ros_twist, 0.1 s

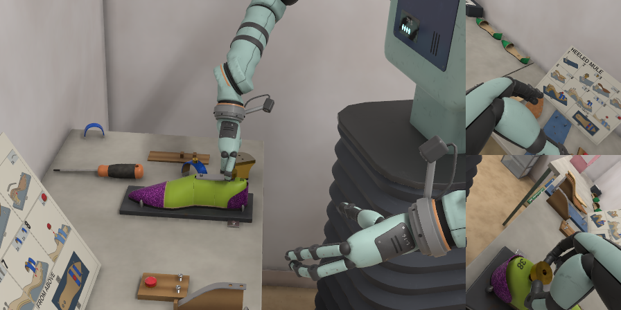R 330 -198 79, -1 -1 -100, 37 93 -1, 13, tips 14 22 90, 14 56 91, 5 37 53. L 352 343 313, 40 -84 -36, -80 -51 31, 81, tips 13 10 103, 18 -89 104, 3 -89 105. Base. Camera 624 958 769, -22 -85 -47, -97 23 5

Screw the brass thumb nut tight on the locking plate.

right_twist: {linear: {x: 0.005, y: -0.001, z: 0.002}, angular: {x: 0.00, y: -0.01, z: -1.92}}
right_gripper: {position: 0.000}
right_thumb: {thumb_x: 0.000, thumb_y: 0.000, thumb_z: 0.000}
right_index: {index_x: 0.000, index_y: 0.000, index_z: 0.000}
right_middle: {middle_x: 0.000, middle_y: 0.000, middle_z: 0.000}
left_twist: {linear: {x: 0.001, y: -0.003, z: 0.001}, angular: {x: 0.00, y: 0.00, z: 0.00}}
left_gripper: {position: 0.081}
left_thumb: {thumb_x: 0.000, thumb_y: 0.000, thumb_z: 0.000}
left_index: {index_x: 0.000, index_y: 0.000, index_z: 0.000}
left_middle: {middle_x: 0.000, middle_y: 0.000, middle_z: 0.000}
cmd_vel: {linear: {x: 0.000, y: 0.000}, angular: {z: 0.00}}
